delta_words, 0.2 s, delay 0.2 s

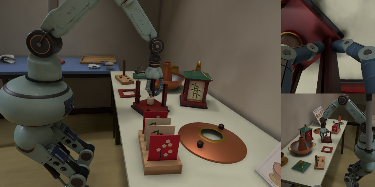R 81 345 867, 2 100 -1, 65 -1 76, 15, tips 0 -15 146, 14 7 146, -14 8 146. Base. Camera 411, 2 37 93, 100 -5 0

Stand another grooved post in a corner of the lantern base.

R left 2 up 6 near 1 tipaway 0 open 5t500497500i503502500m497502500 B500500500
